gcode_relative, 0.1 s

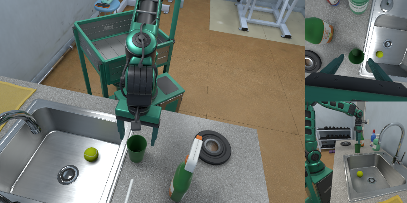R 641 -326 1047, 0 0 -100, -70 -71 0, 98. Camera 957 -525 1658, -53 41 -74, 55 83 8

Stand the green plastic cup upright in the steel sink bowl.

G91 G1 X-0.5 Y-0.6 Z-8.1
